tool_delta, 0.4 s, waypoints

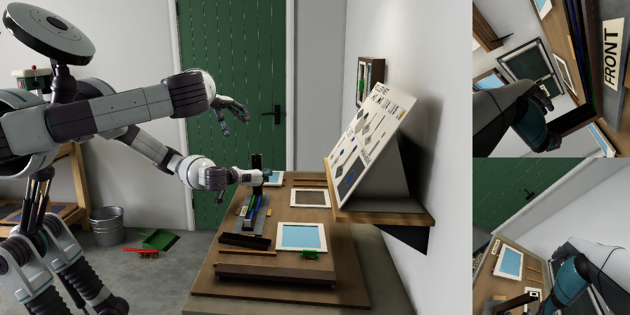R -15 307 1518, 48 88 -4, 55 -26 80, 119, tips 21 -14 152, 30 130 154, 6 130 155. L 63 510 1456, 21 14 97, -98 -1 21, 54, tips 21 -22 153, 30 -96 155, 6 -96 155. Base. Camera 653, -1 28 96, 100 4 0

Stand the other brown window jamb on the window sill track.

R472476466496493499500t500500500i500500500m500500500 L518481393534522534501t500501500i500500500m500501500 B500500500
